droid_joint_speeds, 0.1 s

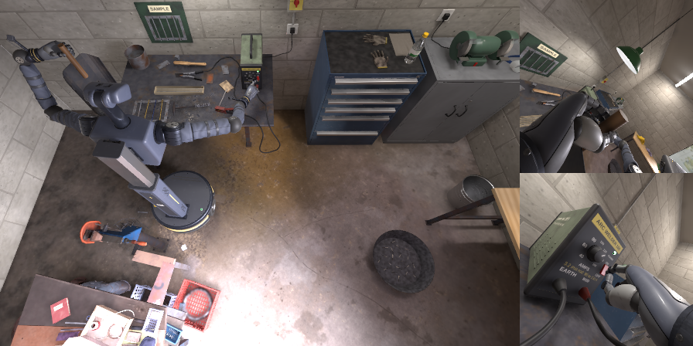R joints 62 63 -94 71 -37 -43 135, 680 -569 886, 68 -32 -65, 59 -29 76, 0, tips 33 78 95, 29 110 121, 5 40 64, -10 38 59, -22 38 55. L joints 48 69 18 101 141 -79 71, 331 313 1420, -29 -96 0, -96 29 0, 21, tips 14 -28 124, 20 -65 125, 4 -65 126, -13 -65 122, -28 -60 109. Torso joints 680. Base. Camera -596 -772 2280, 41 6 -91, 12 -99 -1

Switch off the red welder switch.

[-0.01, -0.18, 0.03, -0.31, -0.07, 0.12, 0.09, 1.00, 0.000, 0.000, 0.000, 0.000, 0.000, 0.000, 0.000, 0.000, 0.000, 0.000, 0.000, 0.000, 0.000, 0.000, 0.000, 0.02, 0.00, -0.03, 0.00, 0.00, 0.01, 0.00, 0.93, 0.000, 0.000, 0.000, 0.000, 0.000, 0.000, 0.000, 0.000, 0.000, 0.000, 0.000, 0.000, 0.000, 0.000, 0.000, 0.000, 0.000, 0.000, 0.00]
